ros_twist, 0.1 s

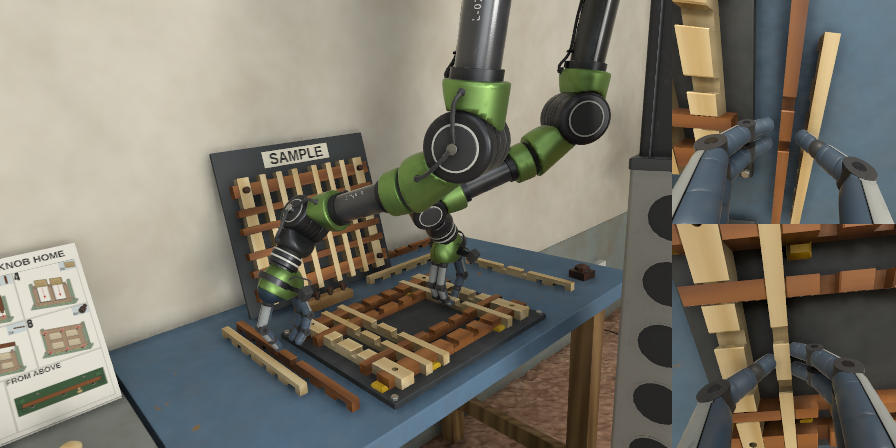R 321 -23 34, -1 1 -100, 11 99 1, 12, tips 0 -16 145, 12 13 146, -12 13 146. L 443 353 51, 0 0 -100, 12 99 0, 24, tips 0 21 145, 12 -19 146, -12 -20 147. Base. Camera -251 863 494, 70 -67 -25, -70 -70 -8

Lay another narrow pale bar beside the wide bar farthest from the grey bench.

right_twist: {linear: {x: 0.000, y: 0.000, z: 0.000}, angular: {x: 0.00, y: 0.00, z: 0.00}}
right_gripper: {position: 0.015}
right_thumb: {thumb_x: 0.000, thumb_y: -0.015, thumb_z: 0.001}
right_index: {index_x: 0.000, index_y: 0.013, index_z: 0.001}
right_middle: {middle_x: 0.000, middle_y: 0.013, middle_z: 0.001}
left_twist: {linear: {x: 0.000, y: 0.000, z: 0.000}, angular: {x: 0.00, y: 0.00, z: 0.00}}
left_gripper: {position: 0.024}
left_thumb: {thumb_x: 0.000, thumb_y: 0.000, thumb_z: 0.000}
left_index: {index_x: 0.000, index_y: 0.000, index_z: 0.000}
left_middle: {middle_x: 0.000, middle_y: 0.000, middle_z: 0.000}
cmd_vel: {linear: {x: 0.000, y: 0.000}, angular: {z: 0.00}}
